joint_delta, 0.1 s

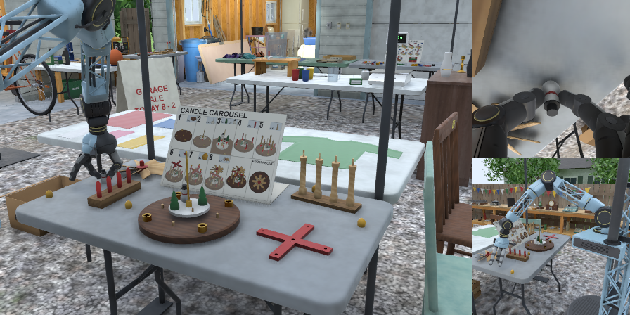R joints -10 59 37 95 -52 30 -62, 672 469 38, 12 22 -97, -72 69 7, 16, tips 0 -21 175, 30 104 172, 0 19 177, -30 111 168. Torso joints 489. Base. Camera -28 -978 578, 65 69 -30, 72 -69 -1

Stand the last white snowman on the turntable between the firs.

R505490504510503501500485t500504499i500499501m500494498r500493504
